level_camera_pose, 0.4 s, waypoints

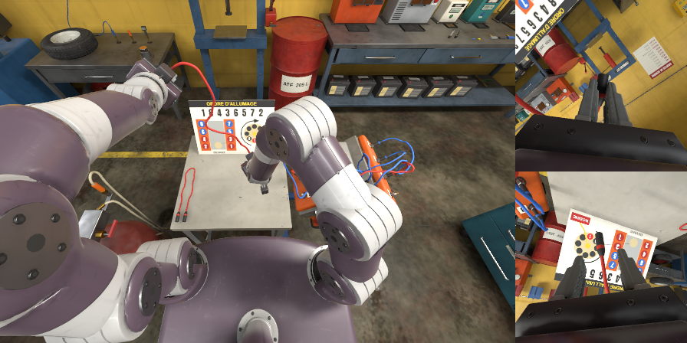R -15 634 459, -9 70 70, -87 29 -40, 50. L -236 291 489, -9 32 94, -65 -74 18, 15. Base. Head 0 57. Camera 1745, 0 84 54, 100 0 0
R496659365491570570413529460050 L441573372491532594435426518015 B500500500 E500500

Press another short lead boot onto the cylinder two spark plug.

R496665371490570571413528460050 L441573372490531594435426518000 B500501500 E498499
